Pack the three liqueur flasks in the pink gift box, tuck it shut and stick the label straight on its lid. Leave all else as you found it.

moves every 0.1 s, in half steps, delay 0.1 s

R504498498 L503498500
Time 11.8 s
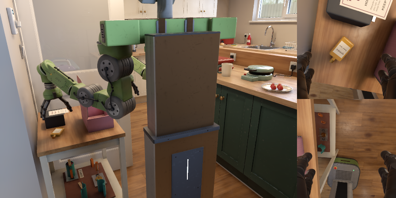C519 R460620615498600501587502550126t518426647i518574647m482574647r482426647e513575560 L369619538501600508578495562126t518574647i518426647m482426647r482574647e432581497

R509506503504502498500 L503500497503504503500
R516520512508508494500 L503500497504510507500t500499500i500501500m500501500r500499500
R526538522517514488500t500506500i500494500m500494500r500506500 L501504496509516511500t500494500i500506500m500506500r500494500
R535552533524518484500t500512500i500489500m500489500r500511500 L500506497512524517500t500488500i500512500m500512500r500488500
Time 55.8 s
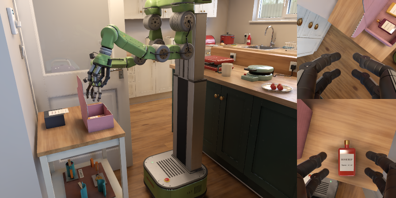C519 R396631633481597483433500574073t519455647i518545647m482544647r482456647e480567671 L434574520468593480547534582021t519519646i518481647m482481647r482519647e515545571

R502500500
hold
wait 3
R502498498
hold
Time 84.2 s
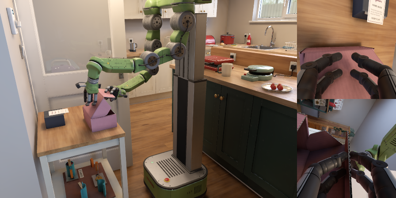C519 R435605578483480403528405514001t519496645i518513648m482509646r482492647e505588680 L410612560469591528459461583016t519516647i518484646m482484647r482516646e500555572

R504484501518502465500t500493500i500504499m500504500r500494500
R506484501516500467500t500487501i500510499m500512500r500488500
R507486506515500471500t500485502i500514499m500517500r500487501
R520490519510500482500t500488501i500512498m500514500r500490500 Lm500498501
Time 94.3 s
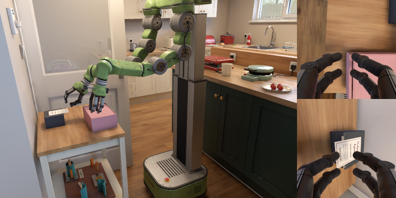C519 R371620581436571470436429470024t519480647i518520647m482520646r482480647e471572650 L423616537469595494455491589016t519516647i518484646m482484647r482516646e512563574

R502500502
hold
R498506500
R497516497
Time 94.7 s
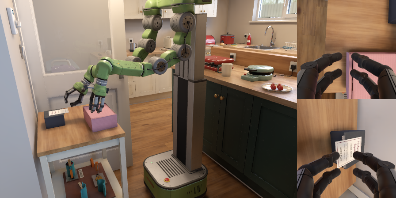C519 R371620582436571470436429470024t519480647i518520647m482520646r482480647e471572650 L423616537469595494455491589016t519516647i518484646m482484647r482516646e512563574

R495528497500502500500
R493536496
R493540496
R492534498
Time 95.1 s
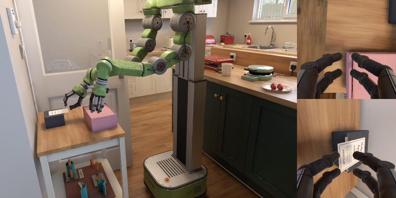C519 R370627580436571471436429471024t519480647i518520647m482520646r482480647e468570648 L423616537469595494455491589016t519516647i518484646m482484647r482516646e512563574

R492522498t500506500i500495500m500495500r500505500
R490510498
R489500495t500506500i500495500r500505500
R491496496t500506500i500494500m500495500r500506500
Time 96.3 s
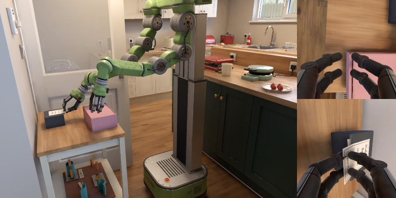C519 R366630579435571471436429471000t519494647i518510647m482510647r482494647e464567645 L423616537469595494455491589016t519516647i518484646m482484647r482516646e512563574

Rt500508496i500485493m500487494
R503498503i500486494
R503494503
R503486503r500510495
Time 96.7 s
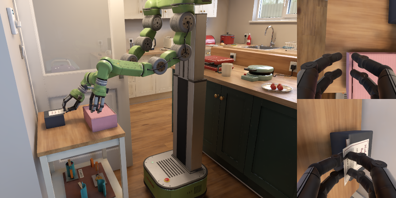C519 R366630579435570471436429471000t519495646i518509646m482509646r482495646e464567645 L423616537469595494455491589016t519516647i518484646m482484647r482516646e512563574

R502476502
R502464502
R500456500
R496448499
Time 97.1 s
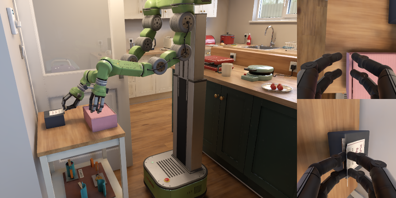C519 R366625579436571471436429471000t519496646i518508646m482508646r482496645e465567646 L423616537469595494455491589016t519516647i518484646m482484647r482516646e512563574

R494446499r500508497
R496442499
R504440501
R518442504
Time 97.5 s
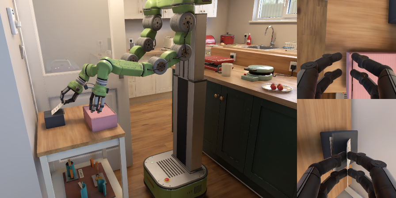C519 R365614578436571471436429471000t519496646i518508646m482508646r482496645e465566646 L423616537469595494455491589016t519516647i518484646m482484647r482516646e512563574

R532448503
R549462501500500502500
R566478497
R580492492499498504500
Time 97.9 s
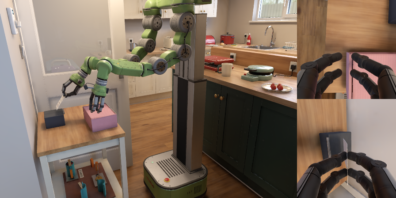C519 R372604578435570471436429471000t519496646i518508646m482508646r482496645e472570649 L423616537469595494455491589016t519516647i518484646m482484647r482516646e512563574

R588498491499498504500
R590502492499498504500
R592502490497498503500
R592504490497498503500
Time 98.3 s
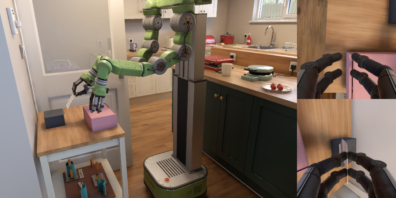C519 R390604576434568469439427470000t519496646i518508646m482508646r482496645e484576654 L423616537469595494455491589016t519516647i518484646m482484647r482516646e512563574

R592504490499498504500
R592502492499498504500
R592502492499496504500
R582504492
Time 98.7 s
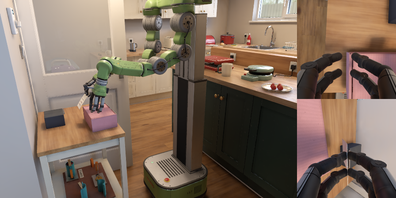C519 R410604574433566467441425470000t519496646i518508646m482508646r482496645e494579660 L423616537469595494455491589016t519516647i518484646m482484647r482516646e512563574

R563502494498498502500
R538500496498500502500
R516500500
R504500501
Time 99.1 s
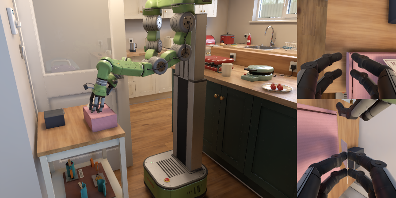C519 R421605573432564465443424471000t519496646i518508646m482508646r482496645e498581662 L423616537469595494455491589016t519516647i518484646m482484647r482516646e512563574

hold
R502500502
hold
Rt500509495i500483491m500484491r500512494
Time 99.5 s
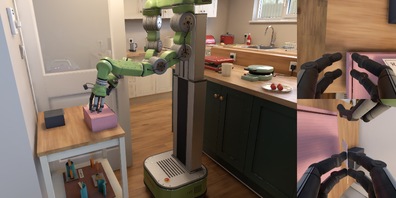C519 R421605573432565466442424471000t519496646i518508646m482508646r482496645e498581662 L423616537469595494455491589016t519516647i518484646m482484647r482516646e512563574

R502506502t500519488i500469480m500470481r500526484
R503516503t500529479i500457465m500458466r500538469
R503526503r500538469 L499500504
R505532503500498502500 L496498509502502498500
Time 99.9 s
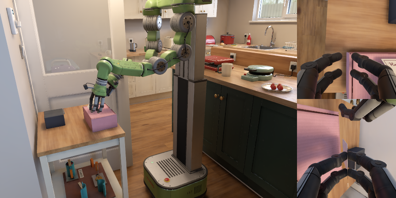C519 R421607573432565466443424470000t519497645i518507646m482506645r482497644e498581663 L423616537469595494455491589016t519516647i518484646m482484647r482516646e512563574

R509532504497498503500r500538470 L485498529509508496500
R513530507497500503500t500522486i500465476m500467477r500530479 L470498551515514495500
R514526509497500505500t500508496i500487494m500488494r500512494 L460500567522518493500
R516524510497500505500t500499500i500500501m500500501r500499500 L457502572525520491500
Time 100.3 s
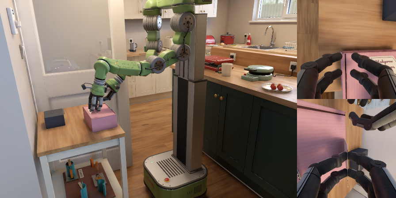C519 R423614574431563465444422471000t519497645i518507646m482506645r482497644e500583666 L418616545472596503461485591016t519516647i518484646m482484647r482516646e505559573

R516526510496500507500t500499500i500501500m500501500 L456506574527520492500
R517526508496500507500t500498500i500502500m500501500r500498500 L459514571524518493500
R516528510496500507500t500498499i500502499m500502499 L468522560522516495500
R515526507496500507500t500493500i500506500m500506500r500494500 L476526550517514496500
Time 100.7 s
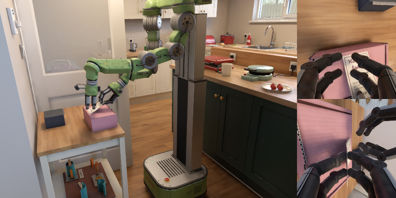C519 R426620576428559463448419473000t519495645i518509646m482508645r482494645e503584670 L409618560480595524472471592016t519516647i518484646m482484647r482516646e493552572

R511522507496500507500t500485501i500512500m500513501r500485501 L487528532511510498500
R507516504t500477501i500516501m500518501r500476501 L494528517506506499500
R505508503t500471500i500519501m500520501r500470500 L498526508
R504502501500500502500t500469497i500520500m500520500r500467498 L502520502
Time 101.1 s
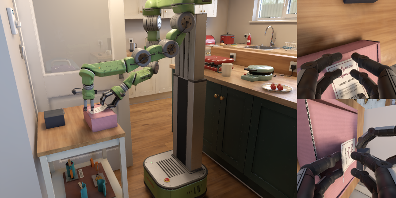C519 R427623576425555462451416475028t519477646i518521646m482522646r482482645e503585672 L406625566484593532478465591016t519516647i518484646m482484647r482516646e488550571

Rt500473497i500515500m500515500r500464498 L502512500
R505510503t500476498m500509500r500468497 L504510501m500498501
R507514506r500471498 L502506500m500496502
R509514506t500483500r500474498 Lm500494502
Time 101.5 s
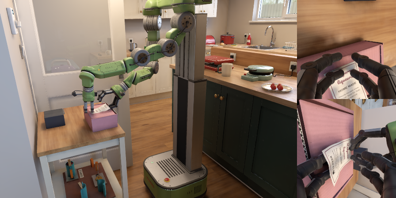C519 R427621576425553462453415475063t518459643i518538647m482538646r482463644e503585671 L406627566484593532478465591016t519516647i518484646m482489644r482516646e487550571

R508512508t500490502i500498500m500498500r500487501 Lm500492503
R508510508t500503503i500492499m500492499r500505501 Lm500491504
R508508508t500511502i500485498m500485498r500516500 Lm500489504
R507504506t500515500i500480496m500480496r500522497 Lm500488505
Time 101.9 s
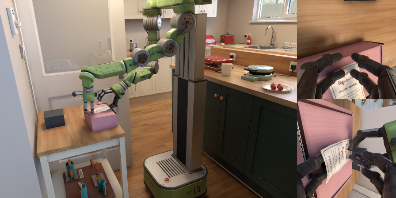C519 R427621576425554462452416475058t518460645i518534646m482535646r482463646e503585672 L406627566484593532478465591016t519516647i518484646m482490644r482516646e487550571

R503494505500500500500t500507500i500492499m500492499r500510499 Lm500487505
R502490502t500498501i500510502m500510502r500492501 Lm500486505
R502490502t500491502i500518503m500517503r500481502 Lm500485505
R502492502t500492501r500480501 Lm500484505
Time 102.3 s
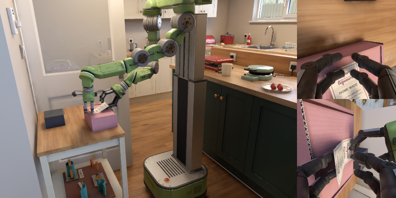C519 R428620576425554462452416475044t518467646i518528646m482528646r482471646e504585672 L406627566484593532478464591016t519516647i518484646m482489645r482516646e487550571

Rr500485500 Lm500483505
Rm500503500r500490499 Lm500482505
Rr500493499 Lm500481506
R503500503 Lm500480506
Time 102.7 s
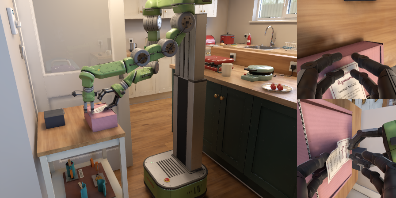C519 R427619576425554461452416475062t518461647i518539647m482538647r482458647e504585672 L406626567484593532478464591016t519516647i518484646m482488645r482516646e487550571

Rr500496499 Lm500480506
R507502504r500497499 Lm500479506
R513502507r500498499
R520502511r500498499 Lm500478505
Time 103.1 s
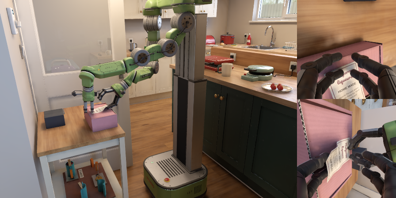C519 R428619577425554461452416475062t518461647i518539647m482539647r482458647e504585673 L406626567484593532477464591016t519516647i518484646m482487646r482516646e487550571

R525502516r500498500 Lm500477505
R524500522r500499500
R520496531 L504506499t500502500i500497500m500474505r500503500
R513490544r500501500 L504500499t500508499i500492500m500468503r500508500
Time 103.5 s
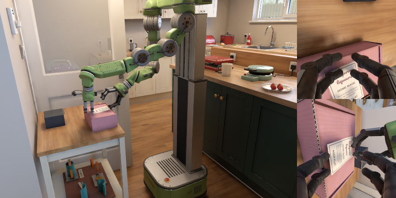C519 R433619581425554462452416475062t518461647i518539647m482539647r482458646e506585678 L406626567483593532478464591016t519516647i518484646m482486646r482516646e487550571

R506484555r500503500 L506494499498502500500t500507500m500466503r500508500
R495478567 L512494503490506498500m500468502
R483474576 L519498506482510496500
R469472581r500502500 L524504512477514495500m500481500
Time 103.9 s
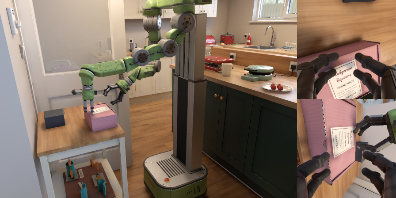C519 R433616593426555461452416475062t518461647i518539647m482539647r482460646e511584689 L406624567485595529479469593031t519523647i518477646m482467648r482523646e488550573

R462472584 L528508513473516492500m500488500
R458472585 L530510513473518492500m500495500
R456472584 L528510513473518492500m500503500e515522532
R460474577 L526508512475516494500m500509500
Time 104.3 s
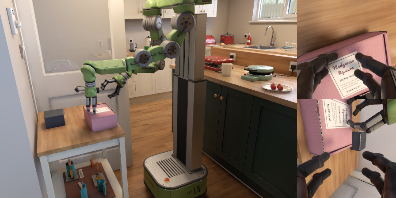C519 R424610611426555461452416475062t518461647i518539647m482539647r482461646e519582696 L412625569493599512490487599032t519524647i518476646m482455648r482524646e491553579

R469478565 L522506511477514495500m500513500
R481486539 L515508506484510496500m500516499
R492494517 L508512502m500514498
hold
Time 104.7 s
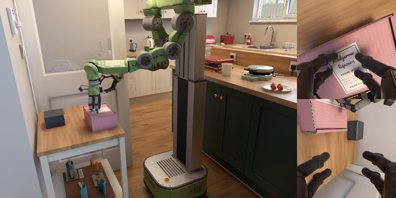C519 R418606622426554461452416475062t518461647i518539647m482539647r482461646e524581695 L415627570497600498498502600032t519524647i518476646m482468648r482524646e493556583

Lm500508499
L506498501m500507499
L509492504
L517492508t500501500m500502500
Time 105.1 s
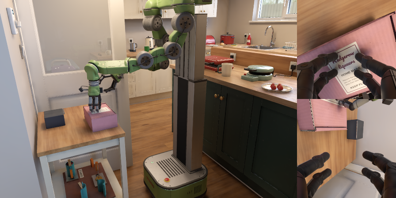C519 R418606622425554462452416475062t518461647i518539647m482539647r482461646e524581695 L416627570497600498498502600031t519523647i518476646m482477646r482524646e494556583

L522494511m500499500
L524502510m500498501
L519506508
R502500500 L511510505
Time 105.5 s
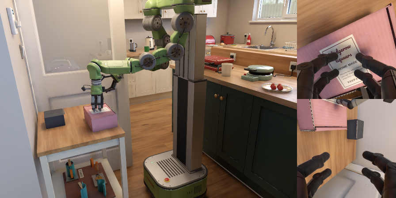C519 R418606622425554462452416475062t518461647i518539647m482539647r482461646e524581695 L419627572497600498498501600032t519524647i518476646m482477646r482524646e498559585

L504510501
L502504500
L504500501m500499500
L508496502
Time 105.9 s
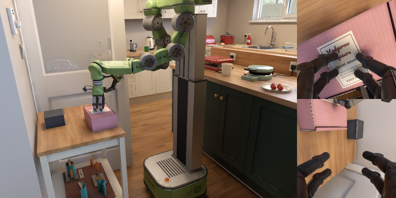C519 R418606622425554462452416475062t518461647i518539647m482539647r482461646e524581695 L420627573497600498498502600032t519524647i518476646m482477647r482524646e498559585

L513492505
L521492509
L526496512
L522506511
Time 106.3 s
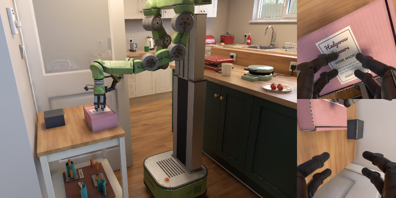C519 R418606622425554462452416475062t518461647i518539647m482539647r482461646e524581695 L424627574497600498498501600032t519524647i518476646m482476647r482524646e502560586

L513510507
L504510501
hold
L502500500
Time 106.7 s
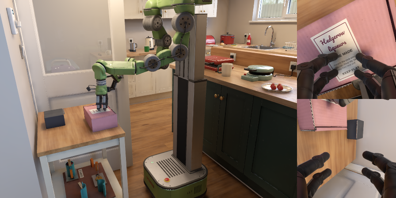C519 R418606622425554462452416475062t518461647i518539647m482539647r482461646e524581695 L425628575497600499498501600032t519524647i518476646m482476646r482524646e503561586

L502490498t500503499i500497500m500497500r500503500
L505472495500498500500t500509499i500491500m500490500r500510500
L509454486502496502500t500514500i500486500m500486500r500514500
L520450468504492509500t500511500
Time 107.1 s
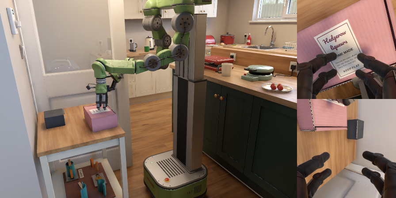C519 R418607622425554462452416475062t518461647i518539647m482539647r482461646e524581695 L426623574496600499497501600047t519532646i518469647m482469646r482531646e505560586

L530450449507488514500
L538452431511484517500
L541456419512482519500e553512473
L544458416514480522500e555512476
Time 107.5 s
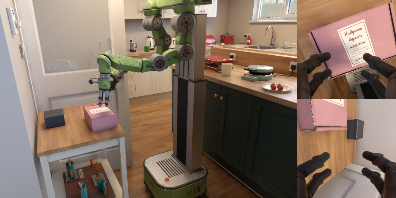C519 R418606622425554462452416475062t518461647i518539647m482539647r482461646e524581695 L432613561483598505486493599060t519538646i518462646m482462646r482538646e516561581

L543460420512482519500e550506479
L534466434509484516500e537502484
L525478454506488512500e523502489
L513488478503494505500e512500494
